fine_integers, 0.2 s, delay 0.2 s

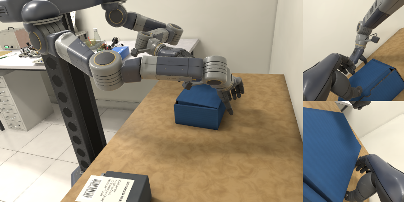R 668 -18 818, 27 19 -94, -15 98 16, 65, tips 15 6 124, 21 87 125, 4 87 125, -12 87 122, -28 89 109. L 491 1 906, 53 -17 -83, -81 20 -56, 48, tips 15 -16 124, 21 -78 125, 4 -79 126, -12 -79 122, -27 -81 109. Base. Camera 788 -777 1246, -45 77 -46, 89 45 -12
66780,-1830,81766,-1891,28403,2585,6525,1462,650,12433,2123,8665,12488,375,8685,12520,-1238,8722,12185,-2777,8883,10896,49097,146,90613,-16647,21572,-6800,4803,1502,-1554,12408,2145,-7833,12531,395,-7882,12565,-1227,-7924,12207,-2731,-8093,10926,0,0,0

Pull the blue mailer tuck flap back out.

66782,-1820,81756,-1898,28399,2579,6479,1478,666,12434,2128,8666,12486,371,8670,12518,-1236,8738,12185,-2770,8889,10893,50161,69,86925,-16163,21202,-7103,4778,1513,-1622,12407,2134,-7888,12522,409,-7936,12585,-1261,-7965,12195,-2731,-8105,10925,-5,-14,-2
